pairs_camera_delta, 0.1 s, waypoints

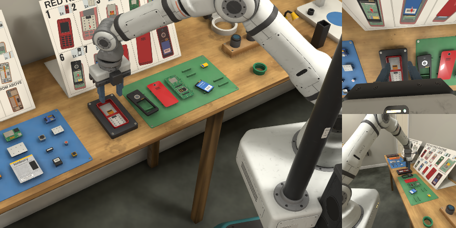R -180 -57 1480, -7 69 72, 82 -37 43, 47. Camera 1886, 6 -70 -72

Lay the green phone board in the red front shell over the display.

position x=+57 y=-21 z=+26 rotation rx=+0.1 ry=-0.4 rz=+0.3 grip=+6
